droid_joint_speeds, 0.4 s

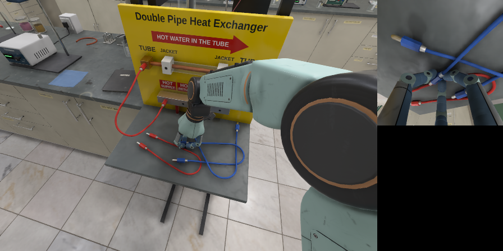R joints -33 24 93 8 51 -172, 408 334 935, -5 21 -98, -94 -34 -2, 12, tips 0 -16 146, 9 9 143, -8 9 143. Torso joints 214. Base. Head 14 49. Camera 51 229 1459, 64 16 -75, 25 -97 0

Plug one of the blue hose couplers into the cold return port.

[0.00, 0.00, -0.01, 0.00, 0.01, 0.00, 0.93, 0.000, 0.009, -0.005, -0.009, -0.005, -0.009, 0.006, -0.003, -0.004, 0.000, 0.000, 0.000, 0.000, 0.00, 0.00]
